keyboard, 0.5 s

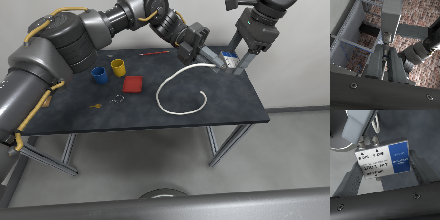R 202 298 381, -22 98 -2, -6 1 100, 74. L 147 293 352, 71 22 -66, 20 -97 -11, 10. Camera 1343, 0 82 57, 100 0 0

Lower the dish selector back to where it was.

R> x10 L> i61 e12 j3 x10
